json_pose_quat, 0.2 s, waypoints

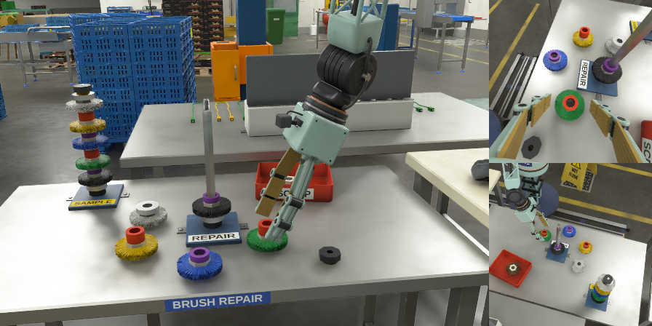R 687 323 65, -1 44 -90, 100 3 0, 103. Camera -149 468 505, 93 -10 -35, -12 -99 -2
{"arm": {"position": [0.687, 0.323, 0.065], "rotation": [0.161, -0.678, -0.700, -0.156], "gripper": 0.103}}

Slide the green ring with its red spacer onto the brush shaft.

{"arm": {"position": [0.687, 0.323, 0.063], "rotation": [0.163, -0.682, -0.695, -0.157], "gripper": 0.112}}
